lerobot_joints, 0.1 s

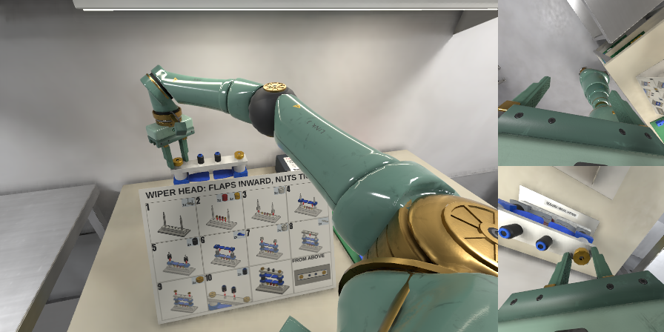R joints 100 33 -97 50 -119 109 162, 610 -330 209, 0 1 -100, 0 100 1, 38. L joints 145 52 -119 98 163 -123 84, 425 304 402, 0 0 -100, 0 -100 0, 110. Torso joints 394. Base. Head -49 35. Camera 106 -66 567, 54 -61 -58, -75 -66 0
{"right_j1.pos": 99.6, "right_j2.pos": 32.8, "right_j3.pos": -96.7, "right_j4.pos": 49.7, "right_j5.pos": -119.0, "right_j6.pos": 109.3, "right_j7.pos": 161.8, "right_grip.pos": 34, "left_j1.pos": 145.1, "left_j2.pos": 51.7, "left_j3.pos": -118.6, "left_j4.pos": 98.2, "left_j5.pos": 163.4, "left_j6.pos": -122.9, "left_j7.pos": 83.8, "left_grip.pos": 100, "t1.pos": 394.0, "forward.pos": 0.0, "left.pos": 0.0, "turn_left.pos": 0.0, "pan.pos": -48.7, "tilt.pos": 35.5}

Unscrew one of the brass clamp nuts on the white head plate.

{"right_j1.pos": 99.6, "right_j2.pos": 33.0, "right_j3.pos": -96.4, "right_j4.pos": 50.2, "right_j5.pos": -119.0, "right_j6.pos": 109.1, "right_j7.pos": 162.8, "right_grip.pos": 34, "left_j1.pos": 145.1, "left_j2.pos": 51.7, "left_j3.pos": -118.6, "left_j4.pos": 98.2, "left_j5.pos": 163.4, "left_j6.pos": -122.9, "left_j7.pos": 83.8, "left_grip.pos": 100, "t1.pos": 394.0, "forward.pos": 0.0, "left.pos": 0.0, "turn_left.pos": 0.0, "pan.pos": -48.6, "tilt.pos": 35.5}
